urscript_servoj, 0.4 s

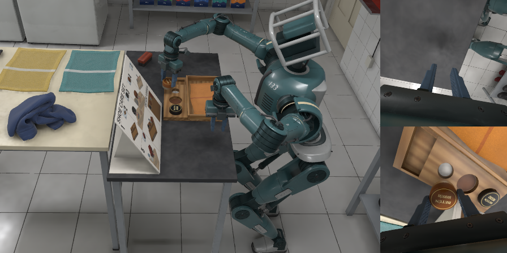R joints 103 38 -95 85 100 -88 1, 533 -182 86, 7 8 -99, -72 70 1, 55. L joints 131 48 -110 126 -61 85 -17, 333 168 126, 0 0 -100, -100 -3 0, 30. Torso joints 255. Base. Camera 518 1301 1162, -5 -74 -67, -100 2 6
servoj([1.8000, 0.6613, -1.6537, 1.4822, 1.7501, -1.5400, 0.0185]) # right
rq_move(128) # right
servoj([2.2946, 0.8340, -1.9205, 2.1916, -1.0697, 1.4779, -0.2916]) # left
rq_move(186) # left
set_torso([0.255])
set_base([0.000, 0.000, 0.0000])

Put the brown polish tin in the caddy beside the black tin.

servoj([1.7800, 0.6085, -1.6338, 1.6171, 1.7423, -1.5125, 0.1926]) # right
rq_move(135) # right
set_base([0.000, 0.000, -0.0001])
